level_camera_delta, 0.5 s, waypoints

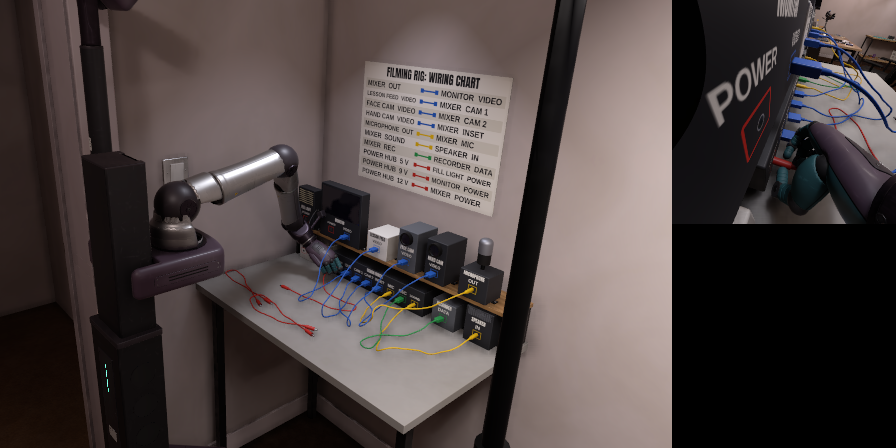R 36 835 1810, 37 88 30, 62 1 -78, 5, tips 18 32 106, 18 62 108, 7 44 74, -10 40 66, -21 39 59. Base. Camera 858, 2 34 94, 100 -5 0

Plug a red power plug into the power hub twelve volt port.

R471476473500496500499t500500500i500500500m500500500r500500499l500500500 B500500500
